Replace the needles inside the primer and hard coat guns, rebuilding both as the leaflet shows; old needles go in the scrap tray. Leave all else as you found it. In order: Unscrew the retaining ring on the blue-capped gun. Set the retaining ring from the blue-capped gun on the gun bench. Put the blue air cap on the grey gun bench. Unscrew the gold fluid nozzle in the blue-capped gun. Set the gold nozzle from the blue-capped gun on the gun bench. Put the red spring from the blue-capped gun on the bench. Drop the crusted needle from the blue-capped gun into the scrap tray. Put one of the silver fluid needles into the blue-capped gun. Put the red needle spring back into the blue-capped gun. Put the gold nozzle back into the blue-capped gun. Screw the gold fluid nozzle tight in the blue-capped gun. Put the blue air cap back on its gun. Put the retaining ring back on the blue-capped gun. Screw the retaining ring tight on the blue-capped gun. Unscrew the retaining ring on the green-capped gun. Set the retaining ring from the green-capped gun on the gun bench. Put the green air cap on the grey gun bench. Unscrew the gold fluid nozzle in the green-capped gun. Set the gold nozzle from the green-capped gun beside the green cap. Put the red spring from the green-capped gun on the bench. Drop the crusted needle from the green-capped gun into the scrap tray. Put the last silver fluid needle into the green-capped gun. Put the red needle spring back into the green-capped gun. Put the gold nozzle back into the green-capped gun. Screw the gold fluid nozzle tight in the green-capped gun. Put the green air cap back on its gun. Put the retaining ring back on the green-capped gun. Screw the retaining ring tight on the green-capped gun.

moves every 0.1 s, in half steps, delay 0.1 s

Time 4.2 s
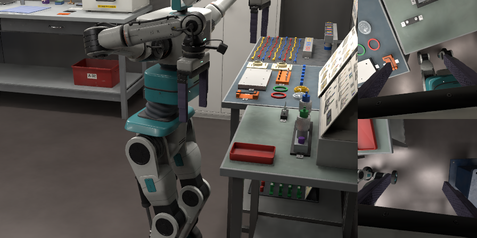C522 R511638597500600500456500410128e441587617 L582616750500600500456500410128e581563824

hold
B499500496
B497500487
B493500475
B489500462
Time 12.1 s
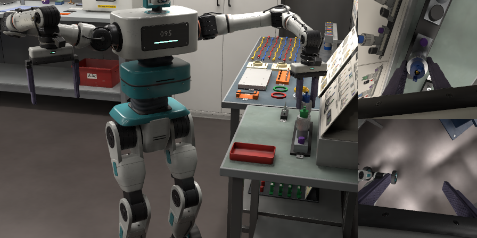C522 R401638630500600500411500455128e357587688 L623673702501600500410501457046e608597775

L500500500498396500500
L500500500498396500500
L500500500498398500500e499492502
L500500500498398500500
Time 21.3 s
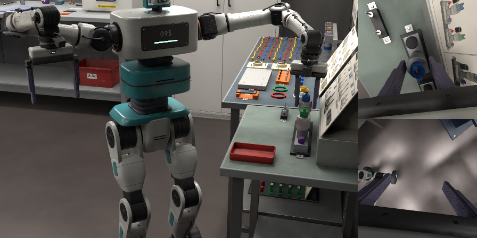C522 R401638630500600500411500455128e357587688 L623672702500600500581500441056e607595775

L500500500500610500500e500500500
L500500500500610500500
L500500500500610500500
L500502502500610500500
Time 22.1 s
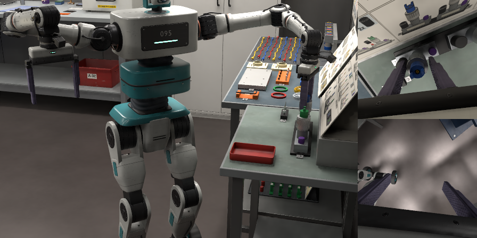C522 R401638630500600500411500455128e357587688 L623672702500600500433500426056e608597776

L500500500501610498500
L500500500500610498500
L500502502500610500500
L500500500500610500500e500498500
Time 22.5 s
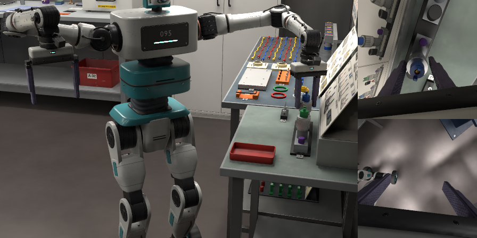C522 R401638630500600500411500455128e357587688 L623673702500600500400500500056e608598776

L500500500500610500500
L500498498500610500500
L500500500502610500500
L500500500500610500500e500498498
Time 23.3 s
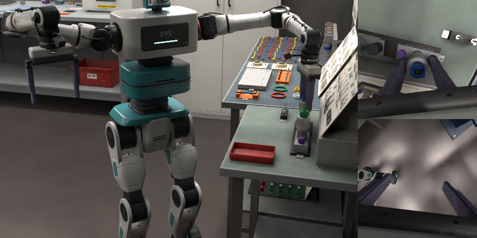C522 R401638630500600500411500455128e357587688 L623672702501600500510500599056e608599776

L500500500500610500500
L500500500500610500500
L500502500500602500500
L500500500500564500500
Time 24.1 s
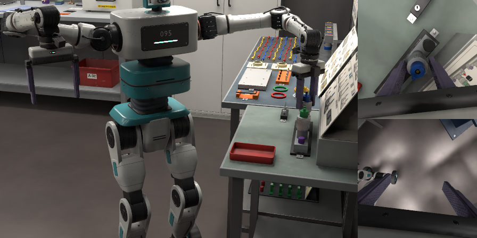C522 R401638630500600500411500455128e357587688 L623672702500600500585500553056e608600776

L500500500500500500460
L500500500500500500460
L500500500500500500490
L500500500500500500490
L500500500500500500490
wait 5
L500500500500454500500e500494498
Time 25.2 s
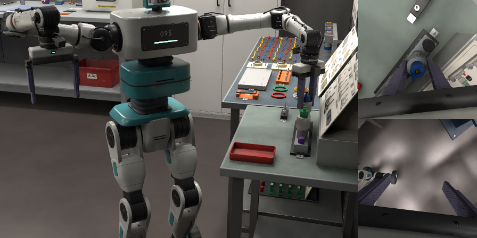C522 R401638630500600500411500455128e357587688 L623672702500600500585500553045e608600776

L500500500500406500500
L500500500500390500500e500496498
L500500500500390500500
L500500500500390500500e499492496
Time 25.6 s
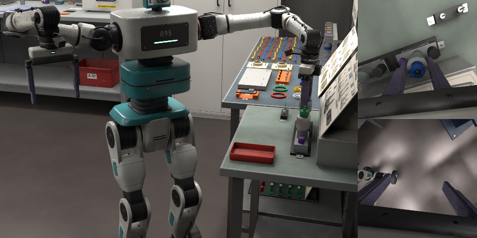C522 R401638630500600500411500455128e357587688 L623672702501600500525500597045e608599776

L500500500500390500500
L500500500498390500500
L500500500498390500500
L500500500498388500500e500496500
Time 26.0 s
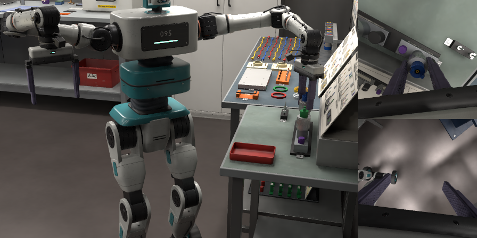C522 R401638630500600500411500455128e357587688 L623672702500600500445500584045e608599776

L500500500498388500500
L500500500498390500500
L500500500498390500500e500496500
L500500500498390499500
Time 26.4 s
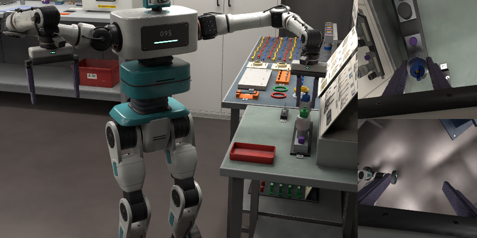C522 R401638630500600500411500455128e357587688 L623672702500600501401500515045e608598775

L500500500498390499500
L500500500500390498500e499494502
L500500500500388498500
L500500500500388498500
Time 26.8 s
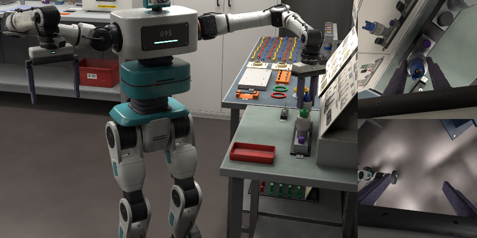C522 R401638630500600500411500455128e357587688 L623672702500600500422500437045e608597775

L500500500500390498500
L500500500500390498500e500494498
L500500500500390498500
L500500500500390498500
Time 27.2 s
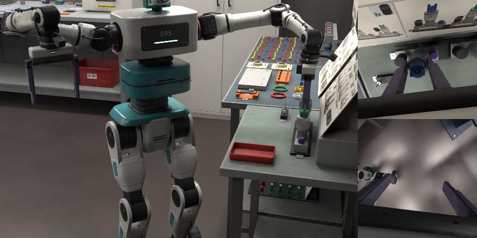C522 R401638630500600500411500455128e357587688 L623672702500600500495500400045e607596775

L500500500500390498500e500494498
L500500500500390500500
L500500500500388500500
L500500500500388500500e500496498
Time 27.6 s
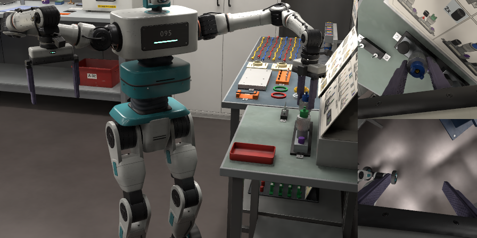C522 R401638630500600500411500455128e357587688 L623672702500600500571500429045e607596776

L500500500500398500511
L500500500500436500500
hold
L500500500500496500500
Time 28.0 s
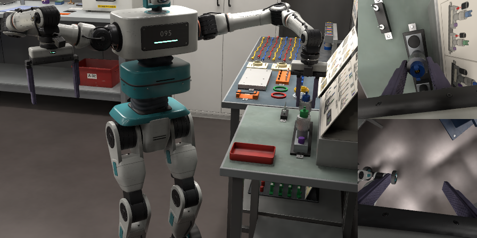C522 R401638630500600500411500455128e357587688 L623672702500600500596500471056e607595775

L500500500500508500500
L500500500500548500500
L500500500500588500500e500500500
L500502500500606500500
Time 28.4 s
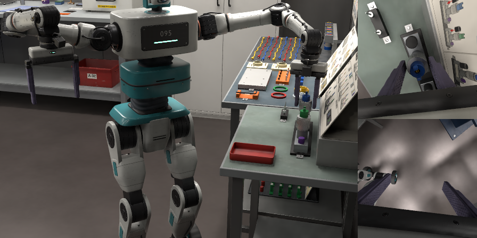C522 R401638630500600500411500455128e357587688 L623672702500600500581500441056e607596776

L500500500500610500500
L500500500500610500500e500500500
L502500500500610498500
L500500500500610498500
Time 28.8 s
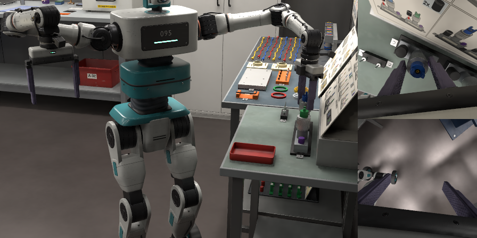C522 R401638630500600500411500455128e357587688 L623672702500600499510499401056e607596776

L500500500502610500500
L500500500502612500500e499496496
L500500500500612500500
L500498500500610500500
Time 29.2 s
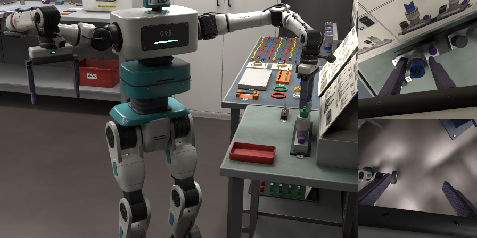C522 R401638630500600500411500455128e357587688 L623672702500600500433500426056e607597776

L500500500500610500500
L500502500502610500500e500500498
L500500500502610500500
L500498500500610500500
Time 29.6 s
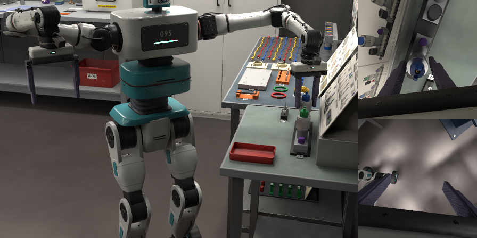C522 R401638630500600500411500455128e357587688 L623672702500600500400500500056e608597775

L500500500500610500500e500502502
L500502500500610500500
L500500498500610500500
L500500500500610500500e500500500
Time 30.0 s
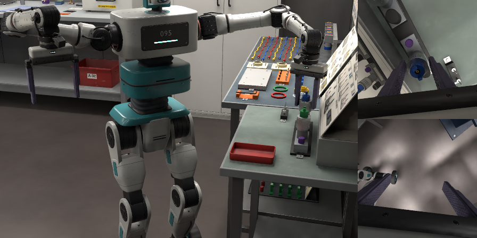C522 R401638630500600500411500455128e357587688 L623672702500600500433500574056e608599776

L500500500500610498500
L500500500500612498500
L500500502500610500500
L500500500500610500500e500500500
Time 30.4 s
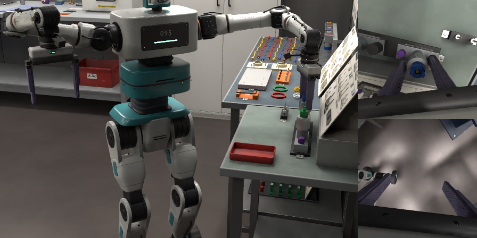C522 R401638630500600500411500455128e357587688 L623672702500600500510500600056e608599776

L502500500500610500500
L500500498500610500500
L500500500500602500500e500500500
L500500500500564500500
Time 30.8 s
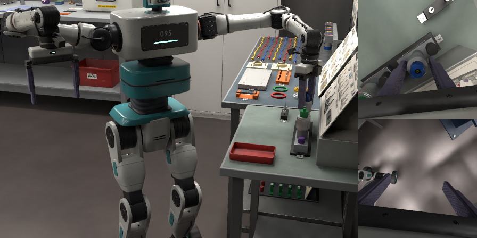C522 R401638630500600500411500455128e357587688 L623672702500600500579500561056e608599776

L500500500500524500500
hold
L500500500500500500460
L500500500500498500460
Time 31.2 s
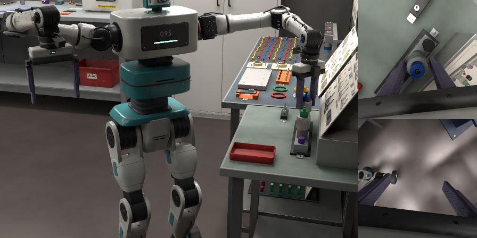C522 R401638630500600500411500455128e357587688 L623672702500600500585500552056e608599776

L500500500500498500460
L500500500500500500460
L500500500500500500490
L500500500500500500490
L500500500500500500490
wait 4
L500498500500454500500
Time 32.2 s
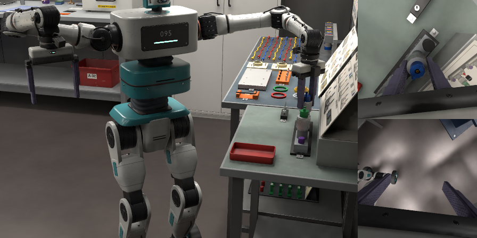C522 R401638630500600500411500455128e357587688 L623672702500600500585500553046e608599776

L500498500500410500500
L500498500500394500500e500494498
L500498500500394500500
L500496500500394500500
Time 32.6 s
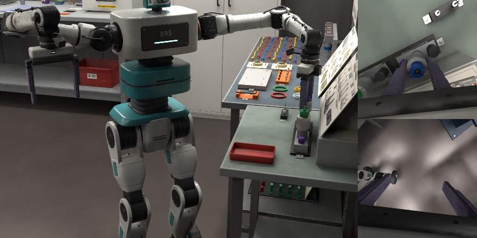C522 R401638630500600500411500455128e357587688 L623672702500600500537500593046e608599776

L500496500500392500500e499494502
L500496500500392500500
L500496500500392500500
L500496500498392500500
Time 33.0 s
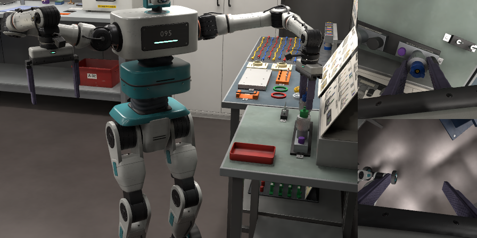C522 R401638630500600500411500455128e357587688 L623672702500600500458500591046e608598776

L500496500498394500500e500492498
L500496500500394500500
L500496498500392500500
L500496500498392499500
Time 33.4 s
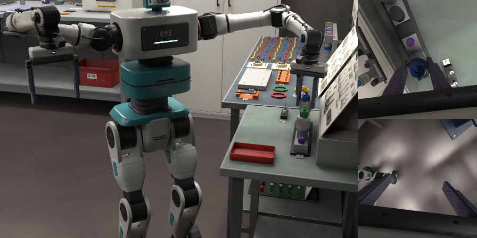C522 R401638630500600500411500455128e357587688 L623672703500600500405500532046e608598775

L500496500500392498500e499492502
L500496500500392500500
L500496500500394500500
L500496500500394498500
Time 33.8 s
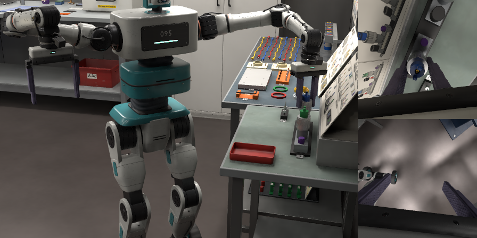C522 R401638630500600500411500455128e357587688 L623672702500600500412500453046e608597776

L500496500500392500500e499492502
L500496500500392500500
L500496500500392500500
L500496500500392500500
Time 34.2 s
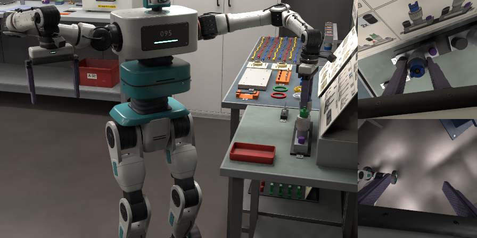C522 R401638630500600500411500455128e357587688 L623672702500600500473500404046e607597776

L500496500500394500500e499492496
L500496500500394500500
L500496500500400500500
L500496500500438500500
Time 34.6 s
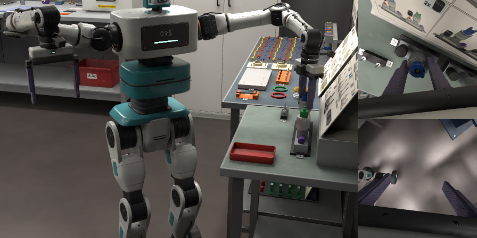C522 R401638630500600500411500455128e357587688 L623671702500600500550500414046e607596775

L500500500500478500500
hold
hold
L500472502
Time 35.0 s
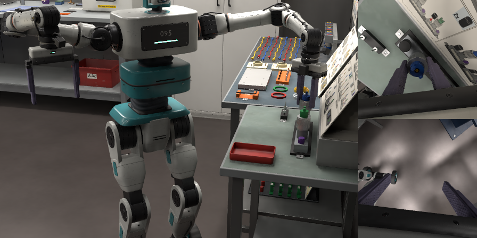C522 R401638630500600500411500455128e357587688 L623671702500600500566500424046e607596775

L500440502e496478501
L498414500e494470500
L496404501502502500500e493468496
L486406503502514500500e492468500
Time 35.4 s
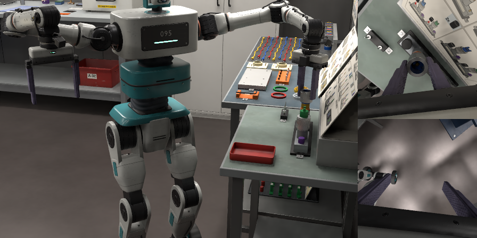C522 R401638630500600500411500455128e357587688 L623657702500600500565500424046e606590776

L475424506500526500500e495480505
L453480512500530500500e500500516
L438540518502532500500e503514528
L439574520502534500500
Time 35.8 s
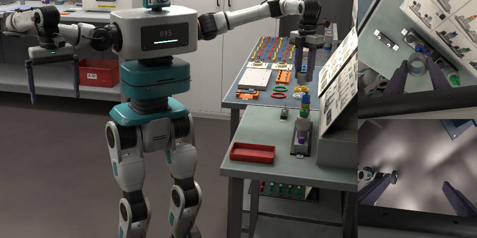C522 R401638630500600500411500455128e357587688 L615648704501600500550499413046e606589779

L446584516500534502500
L450590515501534504500
L455592511500534502500
L461594510498532500500
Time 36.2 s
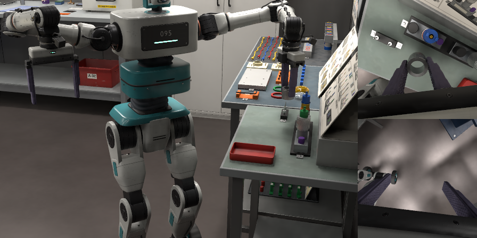C522 R401638630500600500411500455128e357587688 L604666708500600501526501403046e607596782

L465594509498532500500
L473590509500530500500e503514495
L483580506500526500500
L492556502500516500500
